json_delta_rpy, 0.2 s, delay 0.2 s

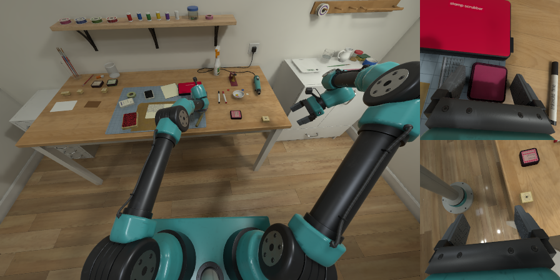R 598 -465 184, 0 71 -70, 100 1 0, 88. L 973 57 28, 72 4 -69, 6 -100 0, 88. Camera 43 -2 742, 59 -1 -81, -2 -100 0

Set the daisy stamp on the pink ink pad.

{"left": {"position": {"x": -8.2, "y": -0.6, "z": 24.6}}}
